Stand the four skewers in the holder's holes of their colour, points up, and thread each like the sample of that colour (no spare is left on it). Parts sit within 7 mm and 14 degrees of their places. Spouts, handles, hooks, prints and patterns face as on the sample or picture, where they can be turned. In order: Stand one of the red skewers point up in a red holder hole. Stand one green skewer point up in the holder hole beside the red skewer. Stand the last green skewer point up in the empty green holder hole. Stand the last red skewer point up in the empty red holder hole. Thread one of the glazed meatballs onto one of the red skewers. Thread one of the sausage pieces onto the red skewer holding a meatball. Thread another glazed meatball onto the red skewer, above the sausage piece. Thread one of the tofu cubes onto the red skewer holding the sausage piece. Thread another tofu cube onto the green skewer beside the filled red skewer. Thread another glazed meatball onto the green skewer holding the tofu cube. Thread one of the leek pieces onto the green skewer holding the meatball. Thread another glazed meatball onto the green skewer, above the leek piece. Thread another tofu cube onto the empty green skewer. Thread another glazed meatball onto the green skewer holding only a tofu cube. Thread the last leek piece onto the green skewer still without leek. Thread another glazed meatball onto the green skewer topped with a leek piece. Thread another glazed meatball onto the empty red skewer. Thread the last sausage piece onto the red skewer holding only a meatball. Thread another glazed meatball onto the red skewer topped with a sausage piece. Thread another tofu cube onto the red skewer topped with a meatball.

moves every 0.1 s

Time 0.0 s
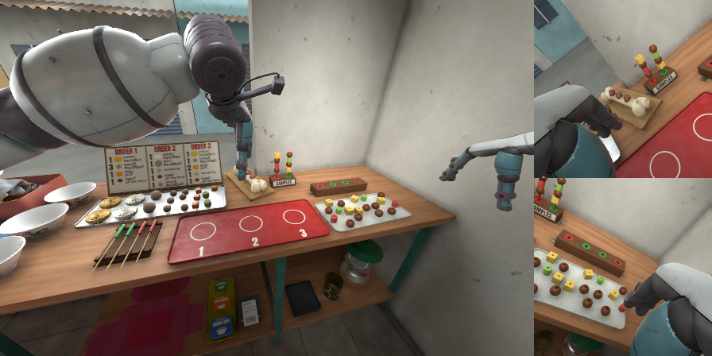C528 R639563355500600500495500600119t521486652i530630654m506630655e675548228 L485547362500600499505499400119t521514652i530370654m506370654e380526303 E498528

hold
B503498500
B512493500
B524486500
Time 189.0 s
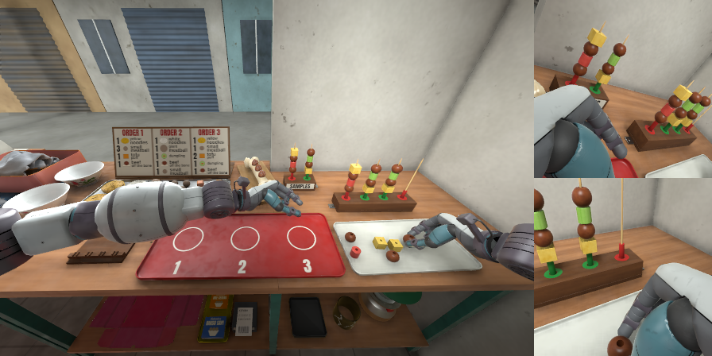C534 R615616342461586532564500577012t522534653i523579654m509555589e671547202 L524601359587544479478497403016t521468653i523417655m508446592e365574301 E510534

R510461516m500500496
R515460523499499500500m500500496
R518459529t500510498i501491498m500500496e500493519
R519458532e500492520
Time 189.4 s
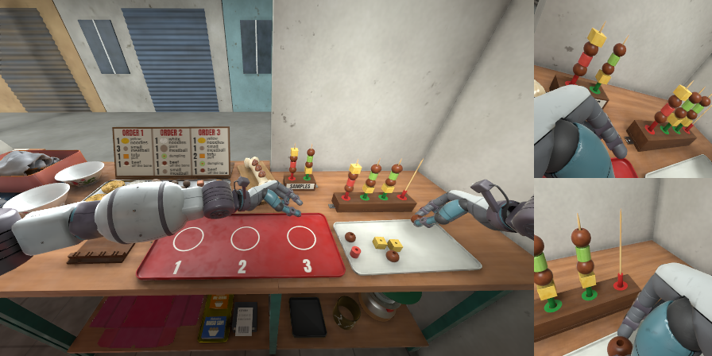C534 R620600350461587531563501578010t522535653i524577654m509555584e671545206 L524601359587544479478497403016t521468653i523417655m508446592e365574301 E510534

R520458532m500500496e500492520
R520459531501500499500
R520458531501500499500
R520458532t501510498i501491498m500501498
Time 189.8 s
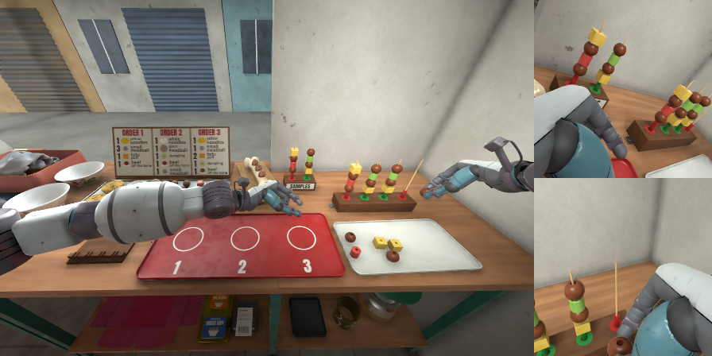C534 R628583363461587531562500578009t521536653i524577654m509555580e671542215 L524601359587544479478497403016t521468653i523417655m508446592e365574301 E510534

R520460533
R521463534
R522468535e495491529
R521474534e494491529
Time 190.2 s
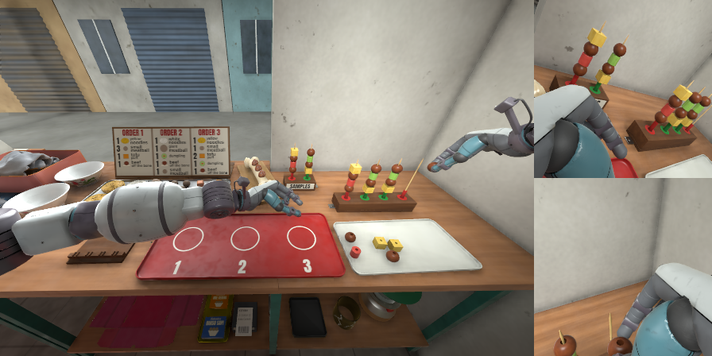C534 R636569376461587531562501578009t521537653i524577655m509556578e669540227 L524601359587544479478497403016t521468653i523417655m508446592e365574301 E510534

R517482527e495491523
R512490518e496497515
R507495508
R502497503
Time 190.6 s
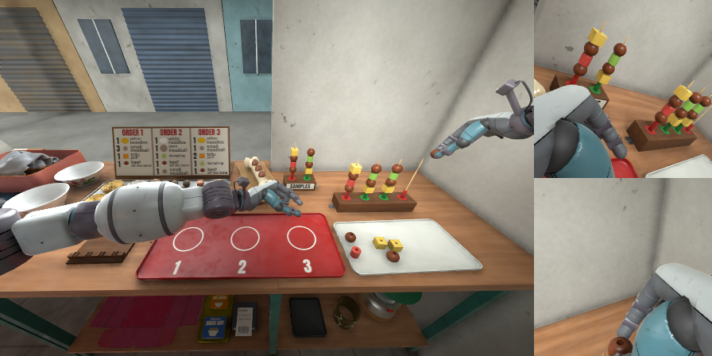C534 R641563384461587531562500578009t521537653i524577655m509556578e667537234 L524601359587544479478497403016t521468653i523417655m508446592e365574301 E510534

hold
hold
hold
R497501503
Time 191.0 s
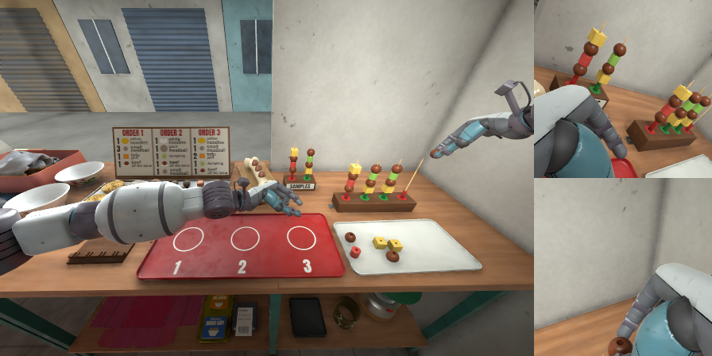C534 R641563385461587531563500578009t521537653i524577655m509556578e667538234 L524601359587544479478497403016t521468653i523417655m508446592e365574301 E510534

R493502506
R489504509500499501500
R488505510
R491508508
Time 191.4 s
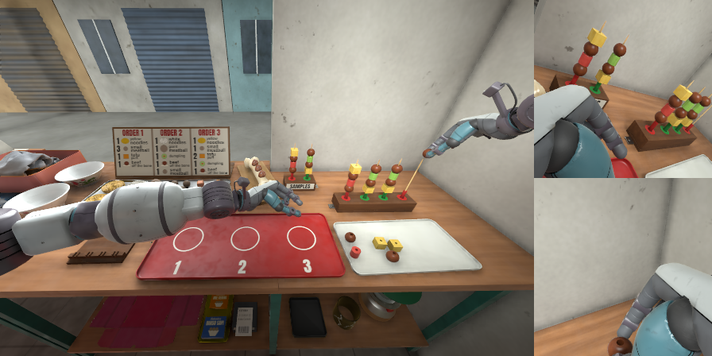C534 R637565388460586531562501579009t521537653i524577655m509556578e666538238 L524601359587544479478497403016t521468653i523417655m508446592e365574301 E510534

R495510504501500500500
R499512501t502509498
R500512500
R500514500
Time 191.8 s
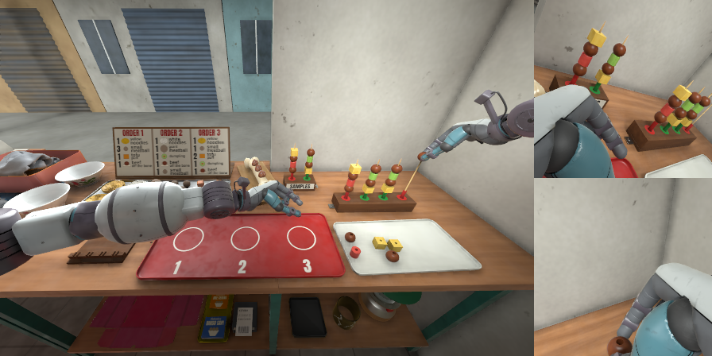C534 R636568389460586532562500579009t523537653i524577655m509556578e666539238 L524601359587544479478497403016t521468653i523417655m508446592e365574301 E510534

R500518500
R500520501
R501521501e500502500
R500521500
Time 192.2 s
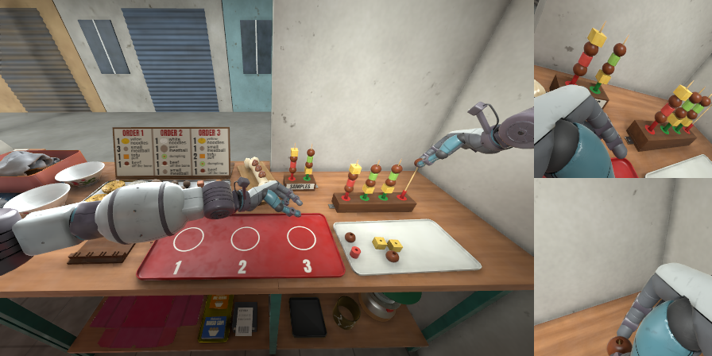C534 R636576389460586532562500578009t523537653i524577655m509556578e666542238 L524602359587544479478497403016t521468653i523417655m508446592e365574301 E510534

R500521500
R500521500
R500521500
R499521500
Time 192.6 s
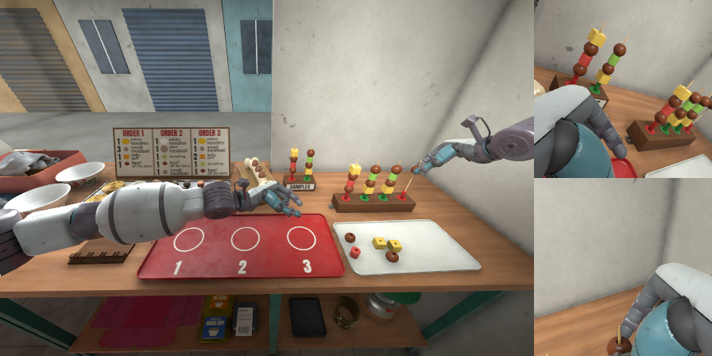C534 R636582389460586532562500579009t523537653i524577655m509556578e666543237 L524602359587544479478497403016t521468653i523417655m508446592e365574301 E510534

R499521500
R500520501
R500520501
R499521500
